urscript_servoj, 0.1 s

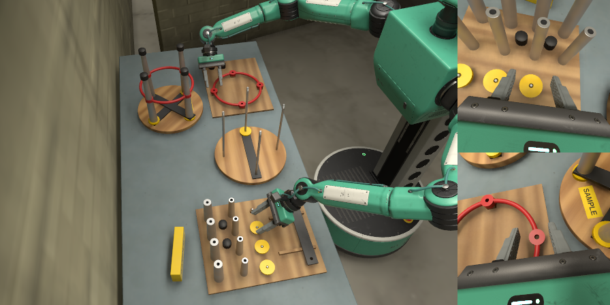R joints 73 53 -84 53 -47 76 -94, 699 -430 57, 8 70 -71, 99 -12 -1, 49. L joints 96 42 -124 95 39 -37 -99, 748 255 57, 70 -9 -71, -13 -99 0, 60. Torso joints 557. Base. Camera 1021 787 1172, -19 -59 -79, -95 30 0
servoj([1.2679, 0.9195, -1.4745, 0.9230, -0.8227, 1.3266, -1.6462]) # right
rq_move(141) # right
servoj([1.6783, 0.7411, -2.1589, 1.6499, 0.6758, -0.6402, -1.7361]) # left
rq_move(115) # left
set_torso([0.557])
set_base([0.000, 0.000, 0.0000])

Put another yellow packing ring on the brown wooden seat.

servoj([1.6730, 0.7406, -2.1572, 1.6480, 0.6687, -0.6406, -1.7313]) # left
set_base([0.000, 0.000, -0.0001])
